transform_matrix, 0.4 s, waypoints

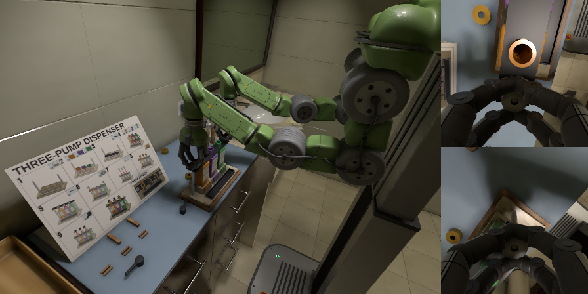R 511 6 181, -1 0 -100, -78 -63 1, 0, tips 19 -4 146, 18 3 145, -18 5 145, -18 -3 145. L 509 242 180, 0 0 -100, -99 -14 0, 0, tips 19 3 145, 18 -4 145, -18 -4 144, -18 4 145. Base. Camera 150 773 650, 37 -77 -52, -87 -48 8
right matrix: 0.625 -0.781 -0.006 0.511 -0.781 -0.625 -0.004 0.006 -0.001 0.007 -1.000 0.181; gripper: 0.000; thumb: 0.019 -0.004 0.146; index: 0.018 0.003 0.145; middle: -0.018 0.005 0.145; ring: -0.018 -0.003 0.145
left matrix: 0.141 -0.990 -0.001 0.509 -0.990 -0.141 -0.003 0.242 0.003 0.001 -1.000 0.180; gripper: 0.000; thumb: 0.019 0.003 0.145; index: 0.018 -0.004 0.145; middle: -0.018 -0.004 0.144; ring: -0.018 0.004 0.145
base: 0.000 0.000 0.000

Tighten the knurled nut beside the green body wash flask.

right matrix: -0.215 -0.977 -0.008 0.510 -0.977 0.215 0.002 0.007 0.000 0.009 -1.000 0.182; thumb: 0.018 0.004 0.142; index: 0.018 -0.007 0.140; middle: -0.018 -0.003 0.141; ring: -0.018 0.005 0.140
left matrix: -0.705 -0.709 -0.005 0.509 -0.709 0.705 -0.003 0.241 0.006 0.002 -1.000 0.180; thumb: 0.018 -0.001 0.143; index: 0.018 0.007 0.140; middle: -0.018 0.004 0.141; ring: -0.018 -0.005 0.140
